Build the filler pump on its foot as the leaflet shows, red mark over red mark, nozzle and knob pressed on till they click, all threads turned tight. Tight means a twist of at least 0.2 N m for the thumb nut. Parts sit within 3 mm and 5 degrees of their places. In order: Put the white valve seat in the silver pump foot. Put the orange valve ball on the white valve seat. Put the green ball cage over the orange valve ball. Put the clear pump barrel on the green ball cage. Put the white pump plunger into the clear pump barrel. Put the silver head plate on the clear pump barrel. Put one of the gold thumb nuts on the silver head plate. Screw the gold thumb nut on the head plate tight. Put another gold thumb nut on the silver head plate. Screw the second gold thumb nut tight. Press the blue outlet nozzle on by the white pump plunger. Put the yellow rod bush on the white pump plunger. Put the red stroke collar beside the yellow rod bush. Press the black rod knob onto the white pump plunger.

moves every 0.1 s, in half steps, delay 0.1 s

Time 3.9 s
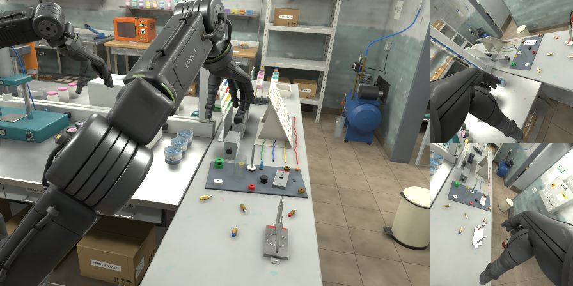C524 R508555420500600500563500578081t513490603i518589604m503590605r489590602l476588586e470547340 L420565485500600500437500422081t513510603i518411604m503410605r489410602l476412586e333543453

B489492506
L497496495 B481485512
B473478516
B466472520
B460467524
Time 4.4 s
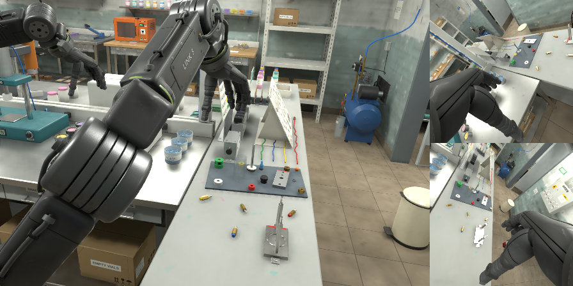C524 R506555415500600500560500580081t513490603i518589604m503590605r489590602l476588586e470547333 L416565478500600499440500420081t513510603i518411604m503410605r489410602l476412586e330543442

B455462528
R502500499 B451459530
B449457531
B448456532
B448456532
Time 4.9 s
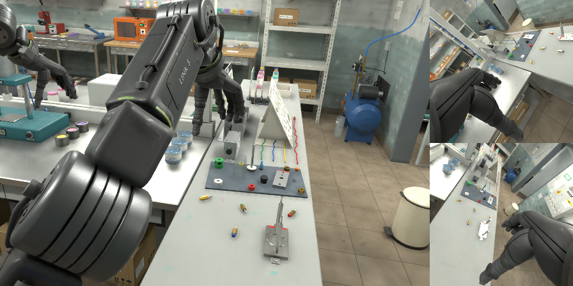C524 R501555397500600500552500585081t513490603i518589604m503590605r489590602l476588586e474547312 L405565450500600500448500414081t513510603i518411604m503410605r489410602l476412586e324543406

B449458531
B452460530
B456463527
B461467524
B467473520
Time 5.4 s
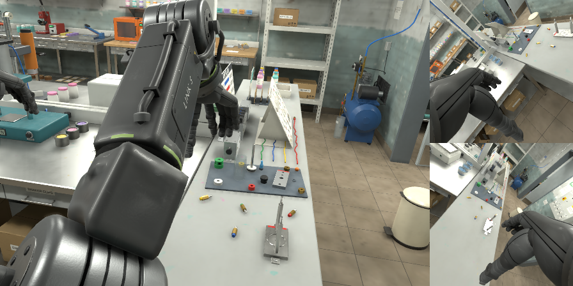C524 R499555376500600500542500591081t513490603i518589604m503590605r489590602l476588586e481547291 L397565418500600500458500409081t513510603i518411604m503410605r489410602l476412586e322543366

B474478516
B481485511
B489492506
B496497503
B499496503
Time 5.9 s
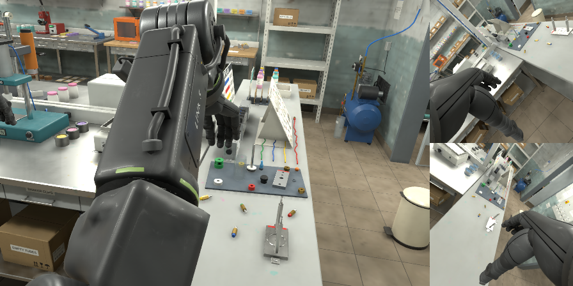C524 R499555366500600500537500593081t513490603i518589604m503590605r489590602l476588586e485547280 L395565403500600500463500407081t513510603i518411604m503410605r489410602l476412586e322543347

B499491505
B498484507
B497478510
B495473513
B494469516
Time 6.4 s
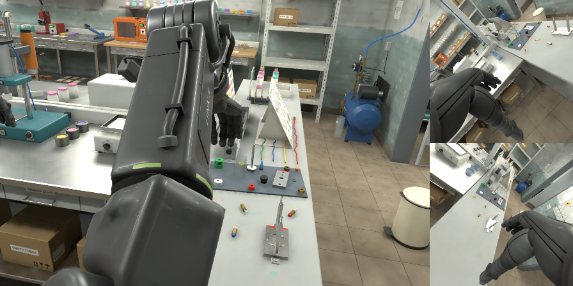C524 R501555367500600500535500594081t513490603i518589604m503590605r489590602l476588586e491547279 L397565401500600500465500406081t513510603i518411604m503410605r489410602l476412586e326543343

B494464518
B494459521
B493454523
B493451525
B492447527
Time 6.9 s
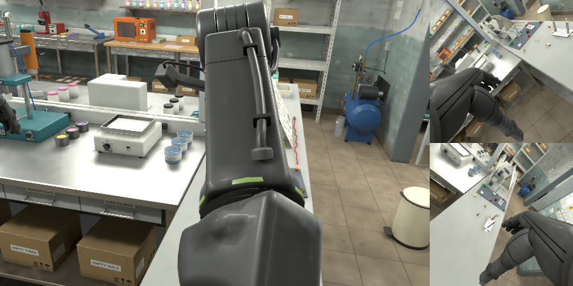C524 R512555365500600500528500596081t513490603i518589604m503590605r489590602l476588586e508547276 L405565392500600500472500404081t513510603i518411604m503410605r489410602l476412586e339543328

B491443528
B491440530
B491437531
B490435533
B490433534
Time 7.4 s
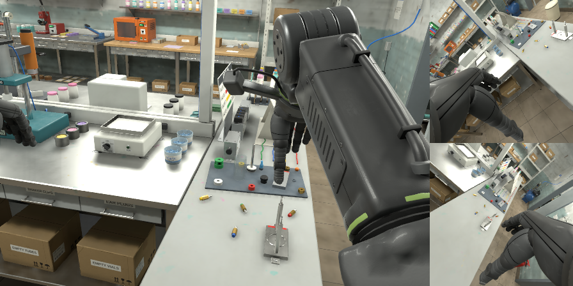C524 R529555363500600500518500598081t513490603i518589604m503590605r489590602l476588586e534547275 L420565378500600500482500402081t513510603i518411604m503410605r489410602l476412586e361543308

B490431535
B490430535
B490430535
B490430535
B490429535
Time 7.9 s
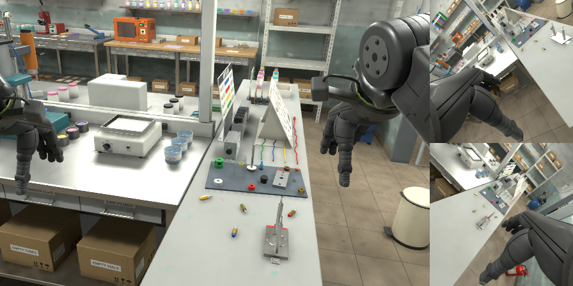C524 R550555363500600500505500600081t513490603i518589604m503590605r489590602l476588586e565547277 L440565364500600500495500400081t513510603i518411604m503410605r489410602l476412586e389543288

B490430535
B490431535
B490433534
B491435533
B491438531
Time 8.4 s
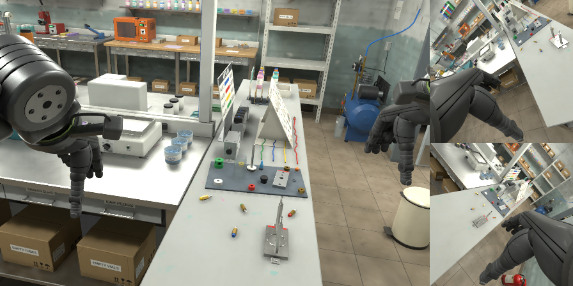C524 R570555367500600500492500600081t513490603i518589604m503590605r489590602l476588586e597547283 L461565353500600500508500400081t513510603i518411604m503410605r489410602l476412586e421543271

B491440530
B491443528
B492447527
B492451525
B493455523
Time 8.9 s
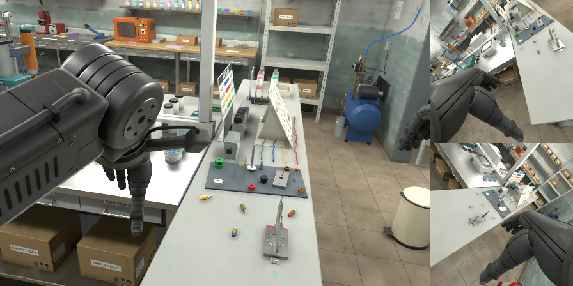C524 R587555371500600500481500598081t513490603i518589604m503590605r489590602l476588586e623547291 L480565346500600500519500402081t513510603i518411604m503410605r489410602l476412586e449543260

B494459520
B495464518
B495469516
B495474513
B496480510
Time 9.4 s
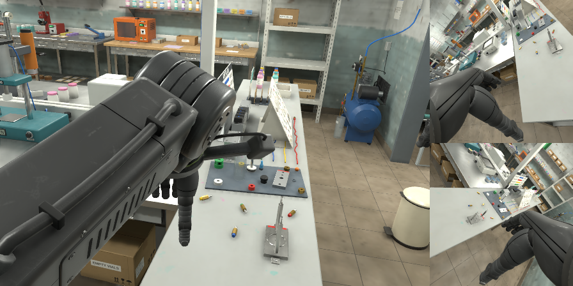C524 R598555376500600500474500596081t513490603i518589604m503590605r489590602l476588586e639547298 L493565343500600500526500404081t513510603i518411604m503410605r489410602l476412586e468543254

B498485507
B499491505
B499495503
B500496503
B501491507
